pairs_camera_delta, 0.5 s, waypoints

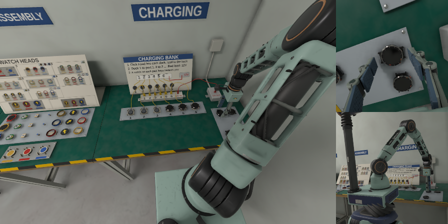R 340 -15 776, 0 61 80, -3 -80 60, 68. Base. Camera 651, 0 -61 -80

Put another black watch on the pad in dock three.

position x=+0 y=+10 z=+13 rotation rx=+0.1 ry=+0.1 rz=+0.0 | base forward=+0 left=+0 turn_left=+0.0
